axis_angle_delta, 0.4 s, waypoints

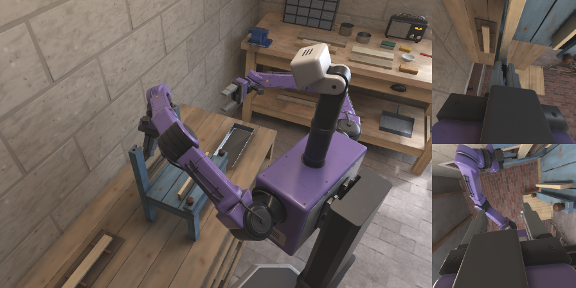R 529 -127 410, -10 100 0, 0 0 -100, 66. L 559 244 353, -19 51 -84, -94 -35 0, 11. Base. Camera -212 657 1196, 51 -51 -69, -70 -71 0

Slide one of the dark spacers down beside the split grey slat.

right position: -0.1 0.1 0.0
left position: -5.0 -1.2 -4.8; rotation: 0.56 -0.75 -0.35 0.1; gripper: 0.0
base: 0.0 0.0 0.0
